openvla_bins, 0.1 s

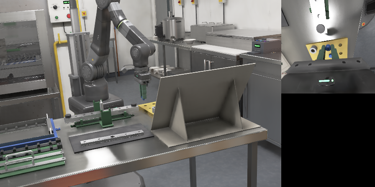R 14 12 1642, 8 96 26, -33 -22 92, 18. Base. Camera 524, -8 -96 -26

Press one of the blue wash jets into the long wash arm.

112 125 120 128 128 128 0 128 128 128
